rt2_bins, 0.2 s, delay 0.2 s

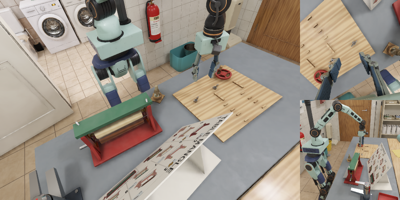R 516 226 975, 0 0 -100, -35 -94 1, 60. Base. Camera 848 -196 1407, -60 27 -75, 52 85 -11

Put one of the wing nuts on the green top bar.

0 129 156 113 128 128 152 143 128 128 128
